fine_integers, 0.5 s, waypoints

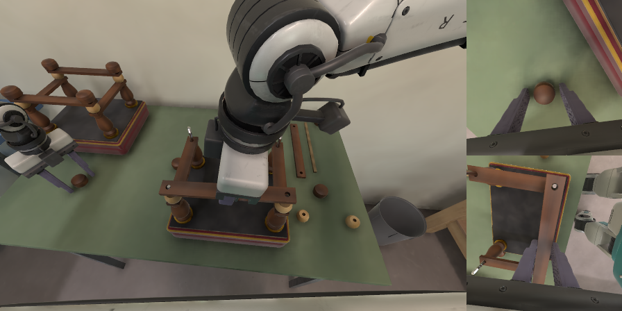R 311 4 229, 10 15 -98, -99 11 -8, 27. L 468 474 16, 0 0 -100, 82 -57 0, 60. Base. Camera 145 -2 540, 62 -2 -79, -3 -100 0
31057,373,22922,-19797,22084,763,2685,46831,47374,1607,27793,14613,-29,5996,0,0,0

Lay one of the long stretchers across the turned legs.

31084,215,21226,-19704,22144,1816,0,46819,47390,1573,27790,14615,-31,5996,-2,-2,2
